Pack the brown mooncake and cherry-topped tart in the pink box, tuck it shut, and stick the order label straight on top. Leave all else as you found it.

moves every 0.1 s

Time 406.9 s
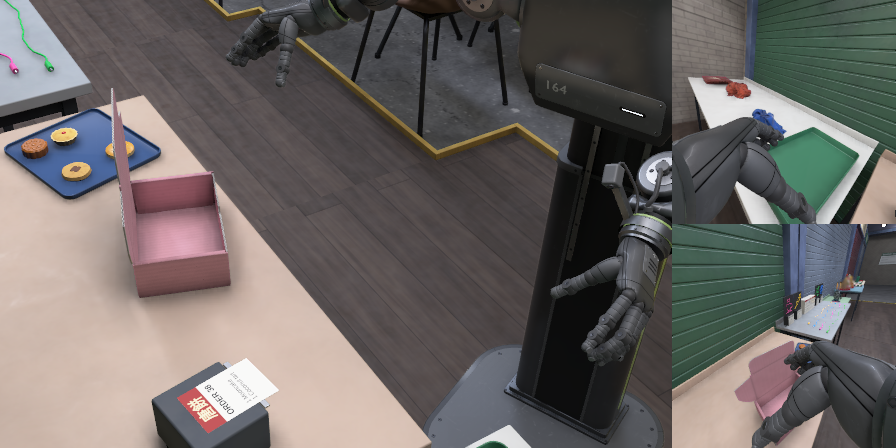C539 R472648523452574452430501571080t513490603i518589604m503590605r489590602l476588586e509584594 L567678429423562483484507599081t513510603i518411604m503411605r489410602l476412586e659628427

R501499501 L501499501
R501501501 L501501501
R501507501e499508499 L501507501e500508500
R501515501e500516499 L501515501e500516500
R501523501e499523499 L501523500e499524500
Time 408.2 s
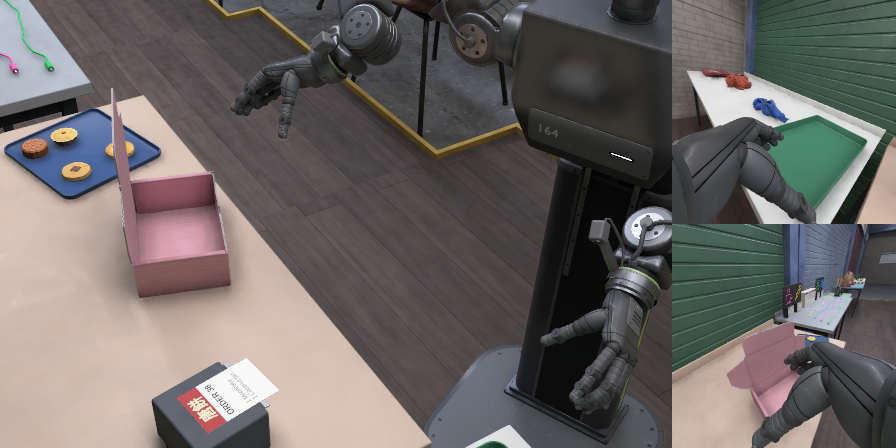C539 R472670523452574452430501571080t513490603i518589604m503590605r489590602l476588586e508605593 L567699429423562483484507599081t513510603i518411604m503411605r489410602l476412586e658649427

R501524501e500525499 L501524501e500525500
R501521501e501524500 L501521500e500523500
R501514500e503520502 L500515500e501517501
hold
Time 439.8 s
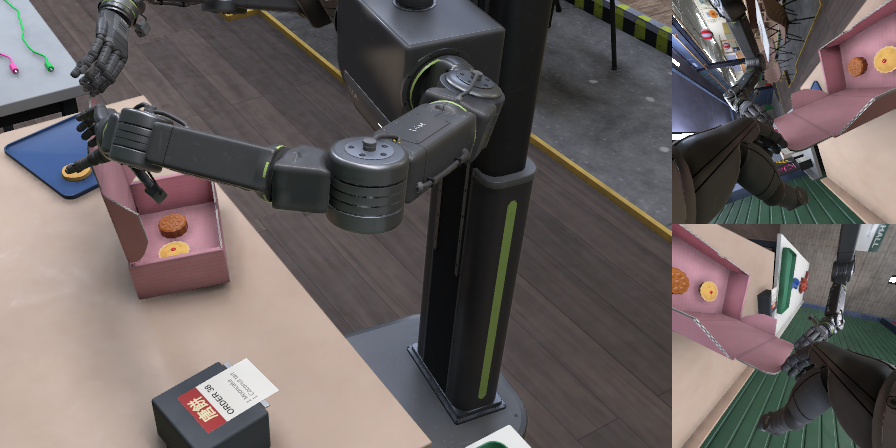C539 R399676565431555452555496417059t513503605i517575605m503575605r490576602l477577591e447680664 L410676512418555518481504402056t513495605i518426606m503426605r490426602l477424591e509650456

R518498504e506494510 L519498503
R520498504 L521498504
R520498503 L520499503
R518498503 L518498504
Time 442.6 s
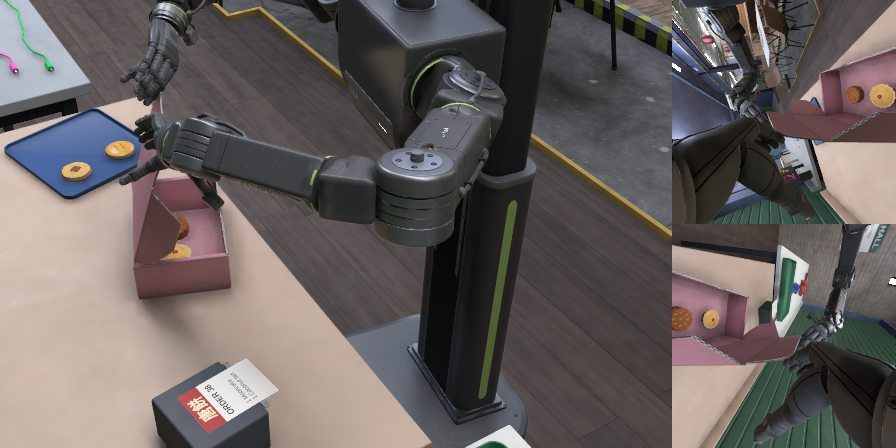C539 R419682569430554453553495415078t513494605i517586605m503584605r489585602l477584588e457677676 L429682516419555519480504402078t513506604i517415605m503416605r490415602l477418589e522650450

R529516505500500499500 L529516505501501500500i502501500
R526519506500499498500 L526519505502501499500
R521521506498499495500 L522521503504501496500
R516523505496499492500i501499500 L517523501507501494500
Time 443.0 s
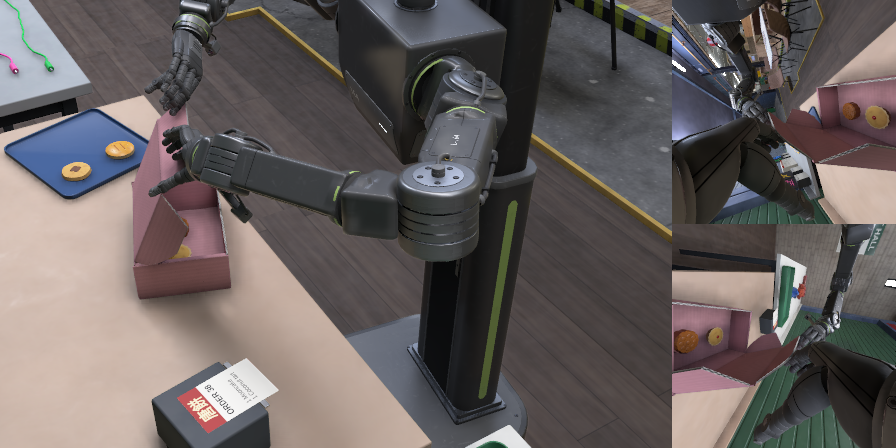C539 R428689571433556452554492416078t513494605i517586605m503584605r489585602l477584588e462675681 L438689517420556522479508402078t513506604i517416605m503416605r490415602l477418589e528653448

R510524504494499490500 L512523499509501493500i502499500
R507523504493499490500 L508523499510501493500
R504523503494499490500i502498500 L505523499510501493500
R503521503494499489500 L503522499510502493500
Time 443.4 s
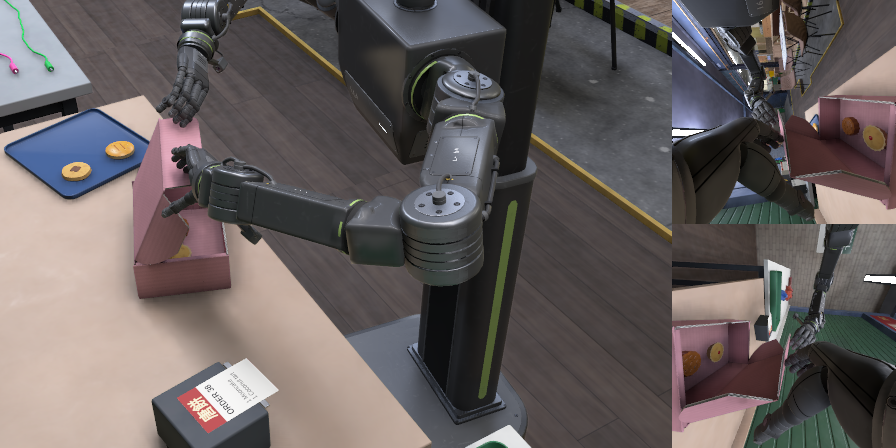C539 R430697571441560446553478418079t513494605i517586605m503584605r489585602l477584588e466674684 L440697517425560529480522405079t513506604i517414605m503416605r490415602l477417589e530660446

R501518502492498487500 L501518498512502491500i503501500
R499512502490498484500i503497501 L500512499515502489500
R496502501487498481500i503496501 L497502498519502486500i503503501
R493494501486498478500 L495494498522502485500i503504501
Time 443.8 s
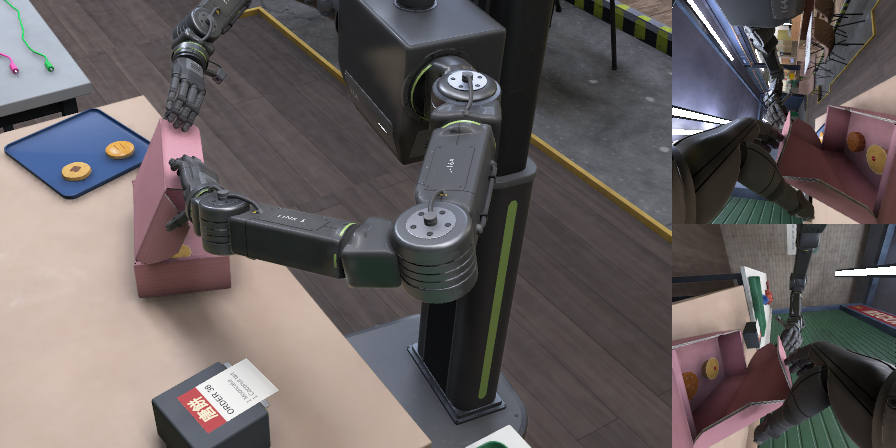C539 R430700572455563437548457423079t513494605i518587604m503584605r489585602l477584588e468676684 L440700517435563543483543411080t513506604i518413604m503416605r490415602l477417588e529667447

R491489501484498477500i502495502 L492489496523503484500i502504502
R489488502484498476500 L491488495524503484500i501504501
R488490504483498476500i501495502 L490491493524503483500i500504501
R488493504484498476500i500495501 L490494493523502483500
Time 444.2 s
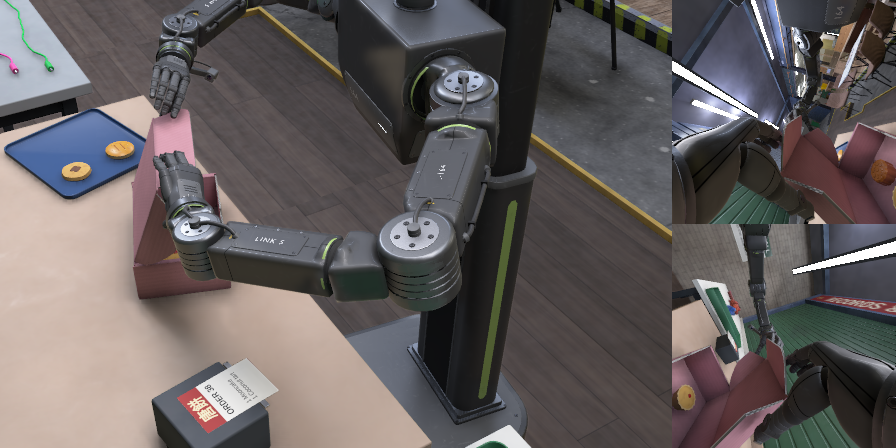C539 R427697572475560424533432435077t513494605i520584606m503584605r489585602l477584588e468682683 L437697516450560563491569428078t513506604i519417606m503416605r490415602l477417588e525672448

R492497500485501476500 L492497498521498483500e488511505
R497498494488505477500i499498500 L495499505519494483500i499500500e494508503
R503499489491508480500 L499500511515492485500i499498500
R506500485494508485500i499500500 L501501516512492488500
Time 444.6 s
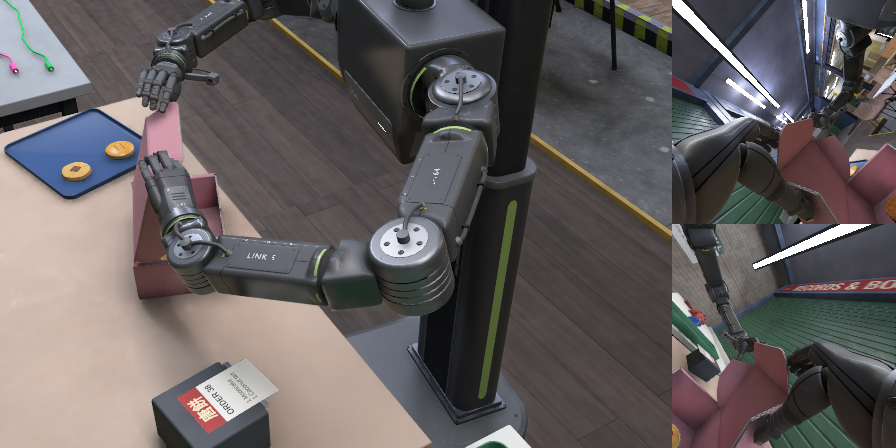C539 R426696569485554417509417444077t512493604i518581606m503584605r489585602l477584588e468689681 L436697518457554572511582444079t512507604i518415606m503416605r490415602l477417588e522675449

R509502483496506491500i499501500 L502501518508494493500i499499500
R510503484497504497500i499502500 L504503519504496498500t501499500
R515507489500501507500i500502499 L510507516498499506500
R519511495502500515500 L516512512492500513500t502498501
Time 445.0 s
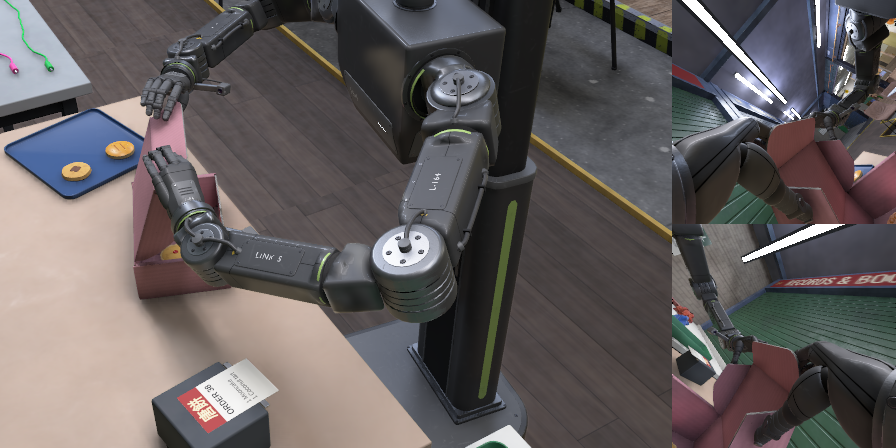C539 R430698565482552417506416446078t512493604i518583606m503584605r489585602l477584588e469694679 L437698524454552572513584447079t511507604i518415606m503416605r490415602l477416588e523678449

R524516498504499522500t502502501i500501500 L521516510488501519500t503498501
R526520499505499526500i500501500 L524520510486501522500t504497501
R526523500506499527500 L524523509485502523500
R524525502506499527500t501503501 L523525508485501523500
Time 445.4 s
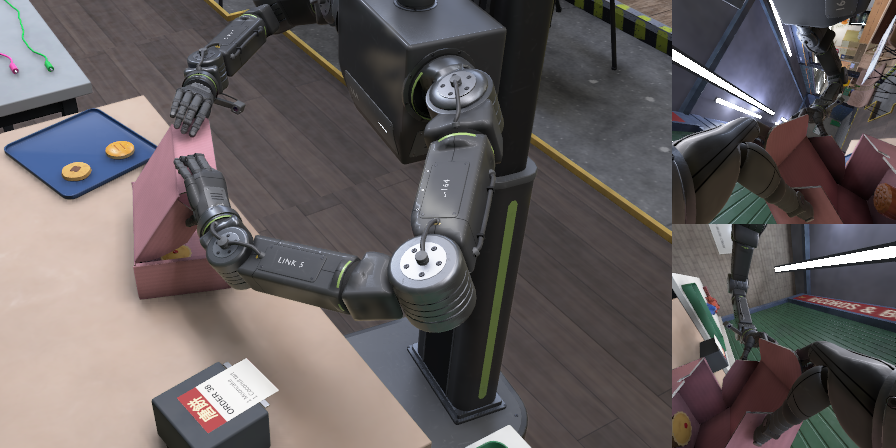C539 R438705564467550420531425441079t513493604i518585605m503584605r489585602l477584588e473697680 L445705526441550564492574434079t512507604i517415606m503416605r490415602l477416588e529681448

R519521504507499525500 L519521505484501520500i501500499
R515516506509500521500 L516516501484500517500t503497501i501501499
R509509507510501516500t501503500 L511509498485499511500t503497501i501500499
R505504507509501511500 L506504496488498507500i501499498
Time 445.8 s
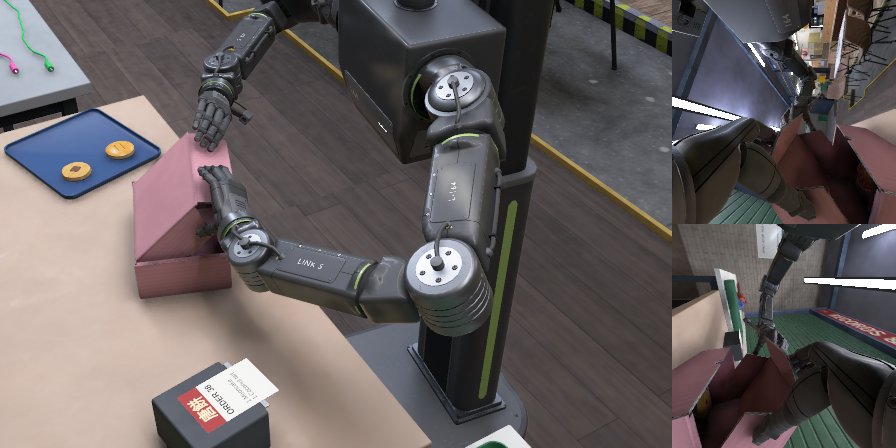C539 R442710566455549425547441434078t514494604i517585605m503584605r489585602l477584588e476695683 L450710526432549554479559422079t514507604i517415606m503416605r490415602l477416588e534683448

R502500504506501506500t500504500 L503500497
Rt499500500 Lt500496501i501500498
R501499501t499498500 L501499499499500500500t499499500
Ri501498501 L501499500499500500500t498501500i501501500
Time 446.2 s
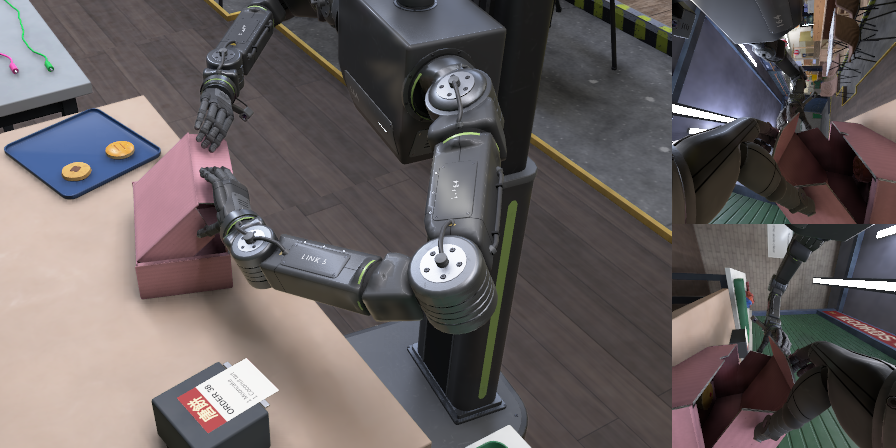C539 R442710567453550427548445431078t513494604i517586605m503584605r489585602l477584588e475691684 L450710525430550551479555419077t515504605i518413603m503416605r490415602l477416588e535681447

Ri501497501 Li501503501
L501500500i500503502
Li500503502
Ri501497501 Lt499500500i500502502
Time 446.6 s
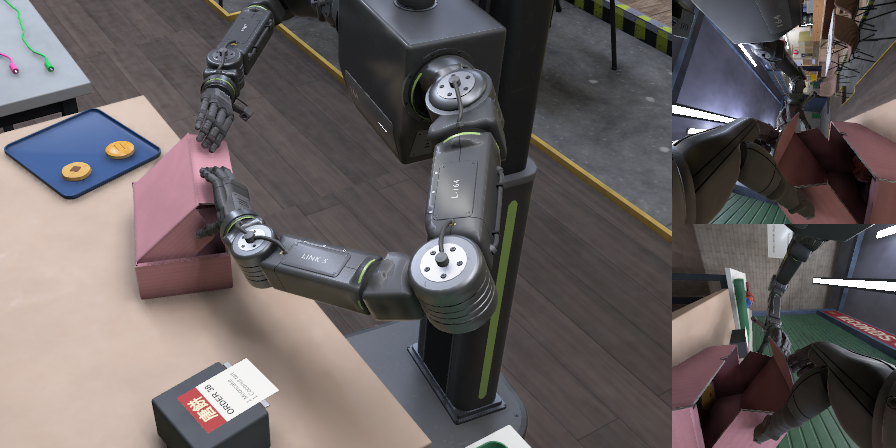C539 R442710567453550427548445431078t513494604i517585605m503584605r489585602l477584588e475691684 L450710525430550551479554419078t513506605i518414605m503416605r490415602l477416588e535681447

hold
L501501501i500503501
hold
hold
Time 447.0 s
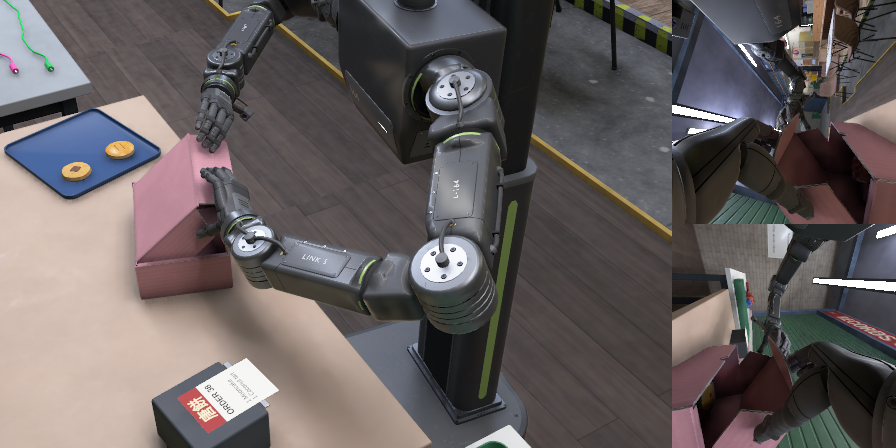C539 R442710567453550427548445431078t513494604i518585606m503584605r489585602l477584588e475691684 L450711525430550551479555419078t513506605i517414605m503416605r490415602l477416588e535681447

Li500503501
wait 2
Rt500498500i500499500m501503500r500502500l500502499 L501495500498502500500t500502499i501501500m500498500r500498500l500498499
Ri501500500 L502492499496505501500
Rm500502500l500501500 L502491498491511503500m500498500
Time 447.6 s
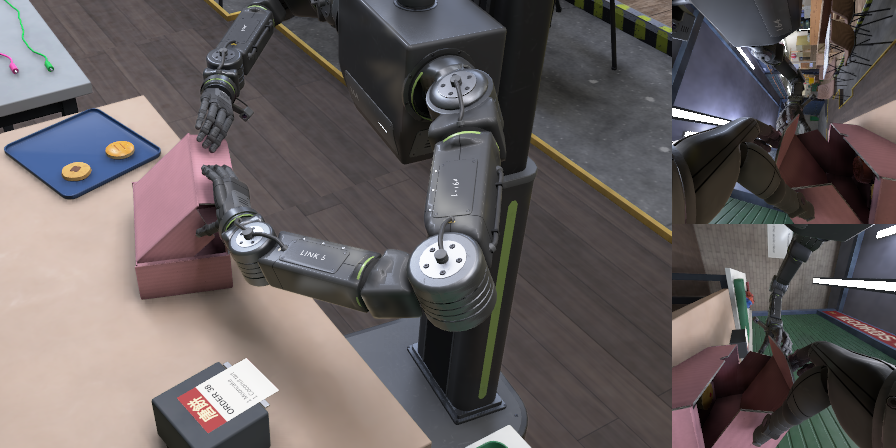C539 R442710567453550427548445431080t513492604i518586605m504587605r489587602l477586587e475691684 L450709525432551553476552418080t513507604i518416605m503414605r489413602l477415587e535679447

Ri500499500 L501491498487515505500t500501500i500499500
Ri500499501 L499492498483519507500i499498500
L497491499481519509500
Rl500501500 L495490500480519510500
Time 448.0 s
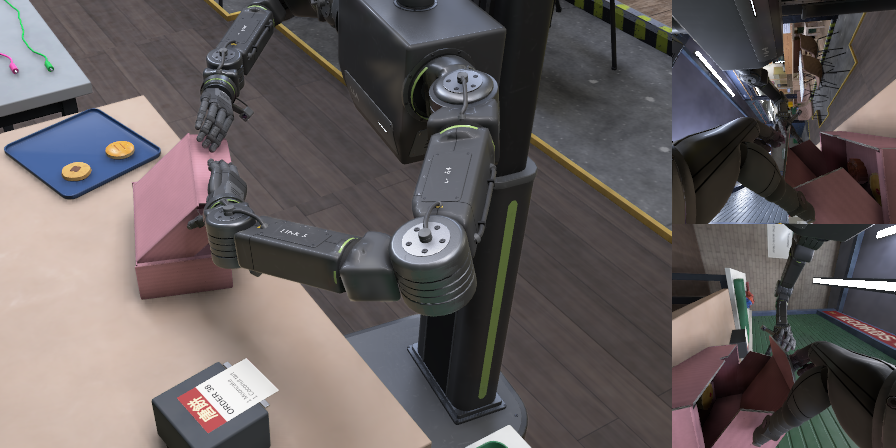C539 R442710567453550427548445431080t513492604i517587605m503587605r489587602l477585587e475691684 L450707524439556556454532417081t513508604i517414605m503413605r489413602l477414587e528673447

L494490502481517511500
L494492509484512509500
R501498502 L495496516489506506500
R499491508 L496500519493500503500
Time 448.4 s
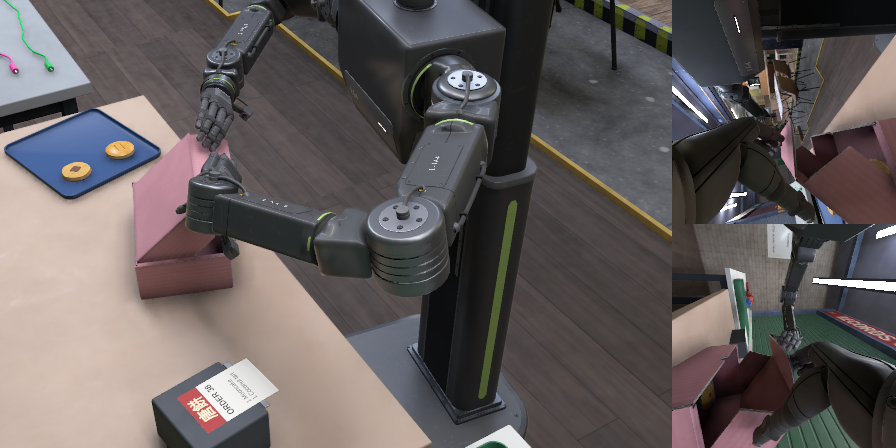C539 R442710567453550427548445431080t513492604i517587605m503587605r489587602l477586587e475690684 L447704528440560554440512421081t513508604i517414605m503413605r489413602l477414587e521667449

R498483514502500500500i501498501 L498502517495497502500
R497481512505501498500i501499500 L500502511
R497484505508501496500i500501500 L500502506i501500500e496496501
R495487501509502495500 Le497497500
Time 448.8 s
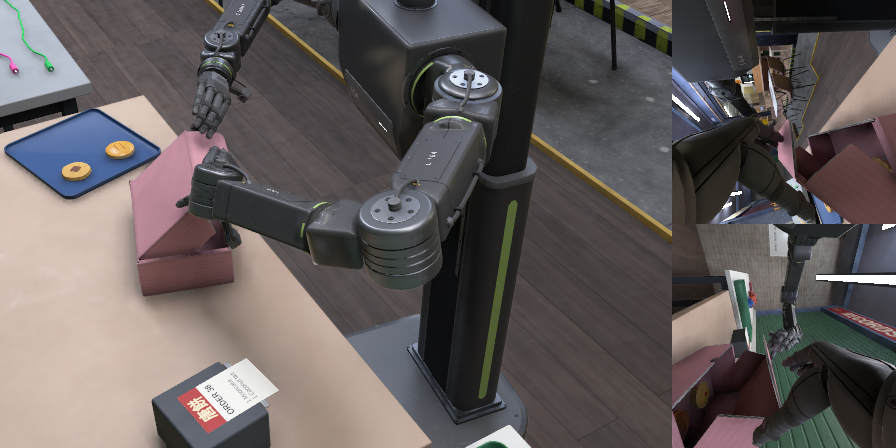C539 R441704571454556431546449428080t513492604i518584606m503587605r489587602l477586587e474680686 L447705531438561550442509419081t513508604i517414605m503413605r489413602l477414587e518665450

R493488501510502495500
R494488500511502494500
R493487498513503493500 L501500501499499501500i502499500
R492487496515504492500
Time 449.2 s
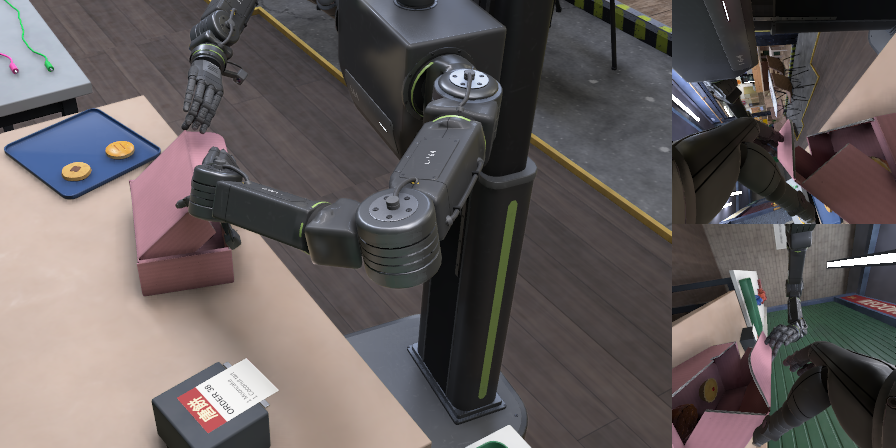C539 R439701571457568441541456420080t513492604i518586605m503587605r489587602l477586587e469671685 L447705531438561550443508418081t513508604i518414605m503413605r489413602l477414587e518665450

R489488494517505491500
R485488491520506489500
R480489486524507486500 L501501500499500501500
R472496478525507483500
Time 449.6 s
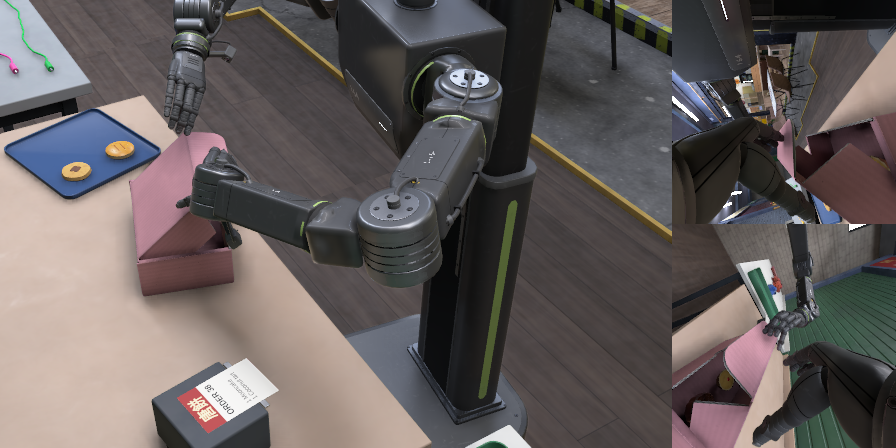C539 R433698568466586463530473408080t513492604i518586605m503587605r489587602l477586587e459674678 L447706531437561549443507418081t513508604i518413605m503413605r489413602l477414587e518664450

R464507470524507480500
R457520462521506478500e449512427 L501501501499500500500
R453530456519505477500 L501501501498500500500
R454537454516504478500 Li500501500
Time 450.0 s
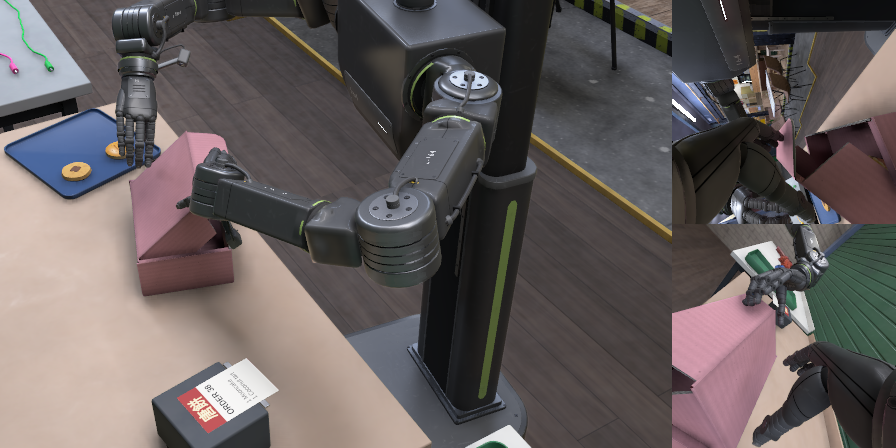C539 R418706555490599489518491402080t513492604i518586605m503587605r489587602l477586587e441680654 L447706531438561549443506418081t513508604i518413605m503413605r489413602l477414587e518664450

R459541454514504481500
R472545459510503486500 L501501501498500502500
R485547465506502492500 L500503501496500503500
R496549471503501496500 L499504501494500504500
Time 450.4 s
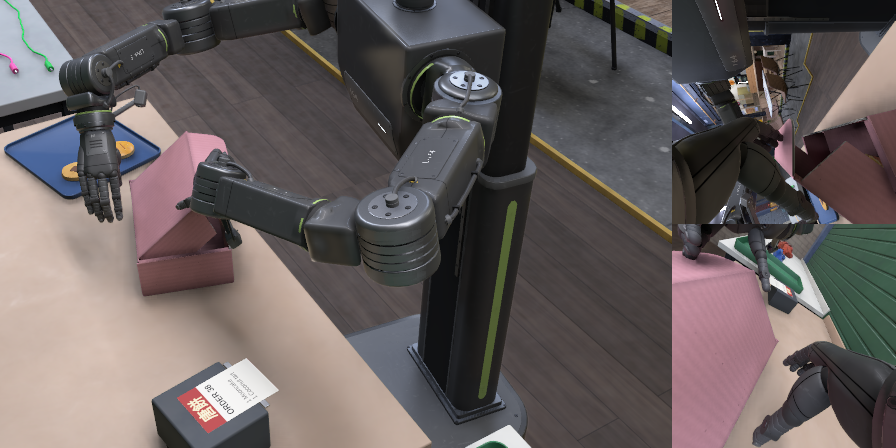C539 R409721541507600501514500401080t513492604i518586605m503587605r489587602l477586587e434684631 L447707531436561547443503418081t513508604i517412604m503413605r489413602l477414587e518663450

R503547476501501499500 L498505501492500505500i501502501
R510538484 L496508500491500507500
R515526492 L495510500490501508500i501504501
R513513498 L492514499493502511500
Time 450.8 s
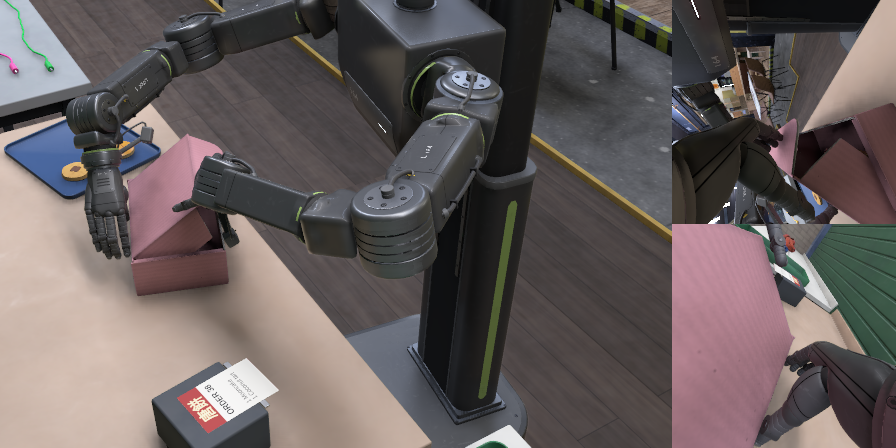C539 R412733536507600502514501401080t512492604i518586605m503587605r489587602l477586587e435690624 L445709531432560541442490419081t513508604i517412604m503413605r489413602l477414587e517661451

R508505501 L490517498497504514500i502504501
L491518497502504516500i502505502
L494517497505503517500
Rt505501501 L500517499503500516500i501508503
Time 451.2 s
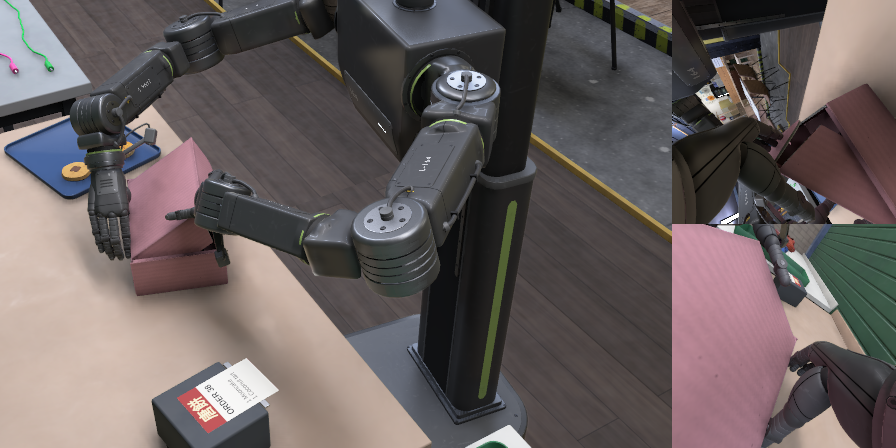C539 R412733536507600502513501401080t509491604i516586605m503587605r489587602l477586587e435690625 L443715530424546546441481422081t513508604i518411604m503412605r489413602l477414587e517668450

Ri503501500 L504518501500497514500
Rt506501501 L507517503497495511500i501507502
Rt507502501 L508516504496494508500m501502500
Ri504501500 L507513504496493506500
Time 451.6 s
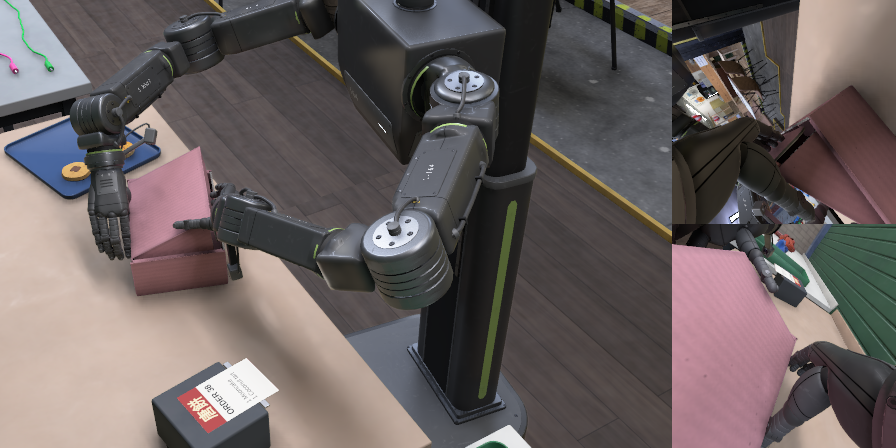C539 R412733536507600502513501401080t510492604i516586605m503587605r489587602l477586587e435690625 L445721531417538541448473419081t513508604i518415605m503414605r489413602l477414587e521672449

Rt508502501 L506510504497494504500i501505501
L504505502i501504501
Rt508501501 Li501503501
Li501502501m500499501
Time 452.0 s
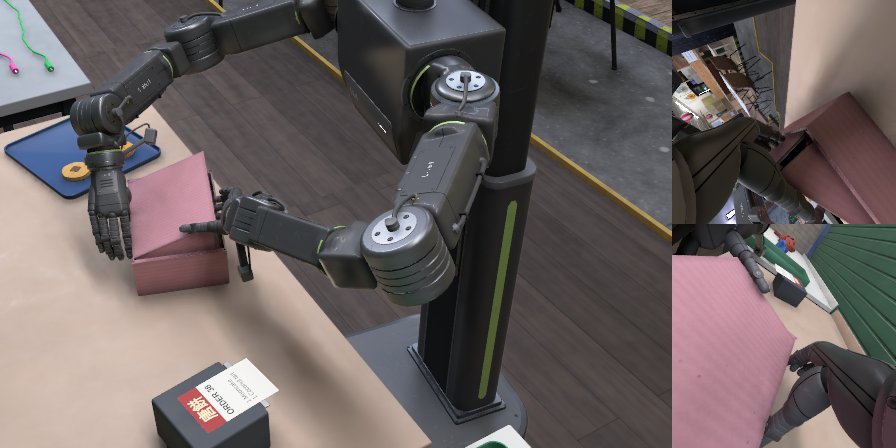C539 R412733536507600502514501401080t511492604i518587605m503587605r489587602l477586587e435690625 L446722531415536537451470418080t513508604i518415606m503414605r489413602l477414587e521671449

hold
Rt508502501 Li501502501
L499500501500499500500t500502499i501500500m500498500r500498500l500498499
Rt508502501 L499500502502498497500i500499500m500497500
L500501503504498494500i500498500r500498500
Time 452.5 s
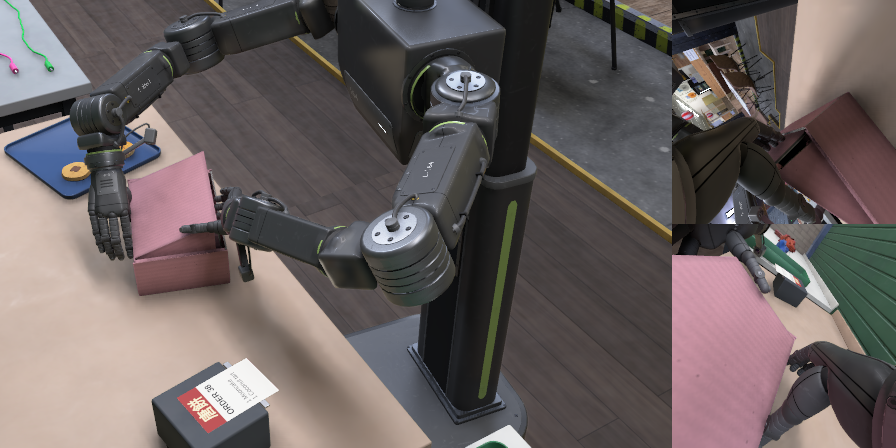C539 R412733536507600502514501401080t512492604i519587605m503587605r489587602l477586587e435690625 L446722532415538537451472417081t513509603i518414605m503412605r489411602l477413586e521671449

Rt508502501 L501502504507498490500t500501500m500497500
Ri500500499 L502505505509498487500i500499500
Ri499500500 L503510504512500487500
Rt508503501i498500500 L505515503513503490500i500498499
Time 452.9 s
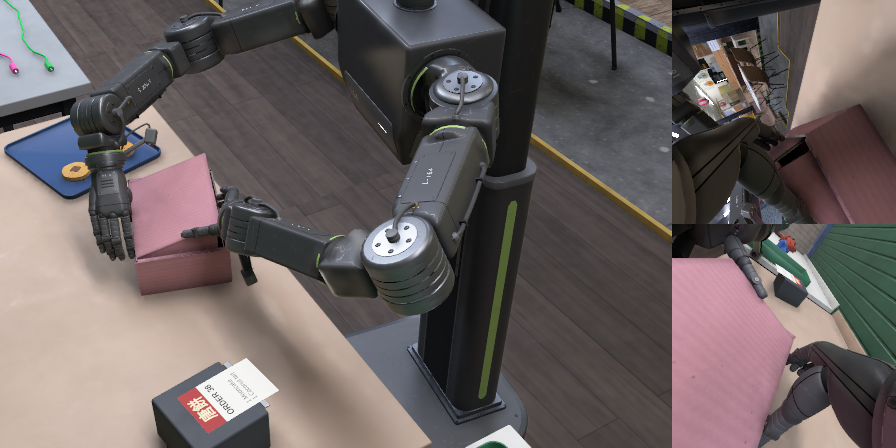C539 R413733536507600502514501401080t513491604i519587605m503587605r489587602l477586587e435690625 L447725533421545541449488415081t508513602i518413605m503410606r489411602l477413586e521675449

L505518501513503493500t505496502m500501500
L503517501511502496500t506495502
L501511501t507495502
Rt506504501 Lt506495502
